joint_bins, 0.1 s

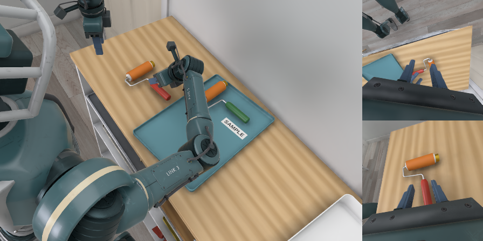R joints 64 8 -67 60 -90 62 -43, 560 89 66, 3 68 -73, 99 -12 -8, 44. L joints 105 49 -89 110 -77 98 -163, 422 200 236, 2 0 -100, 70 72 1, 40. Torso joints 416. Base. Camera -28 -450 908, 48 34 -81, 64 -76 6

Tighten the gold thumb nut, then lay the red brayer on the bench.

132 133 130 136 130 133 133 101 128 128 128 128 128 128 128 92 128 128 128 128
